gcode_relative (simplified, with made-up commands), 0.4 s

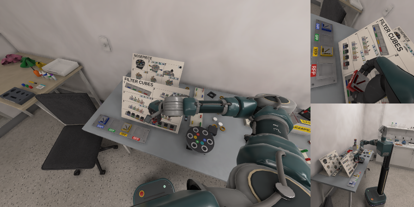R 439 -99 167, 0 0 -100, 95 31 0, 46, tips 16 15 125, 23 76 125, 6 76 125, -10 43 56, -22 42 51. Base. Head -14 51. Camera 126 -23 679, 61 -15 -78, -24 -97 0

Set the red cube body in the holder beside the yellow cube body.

G91 G1 X0.4 Y-0.1 Z-0.1 A0.0 B0.0 C0.0 S31.7
M100 (base) 9.8 -73.8 11.4
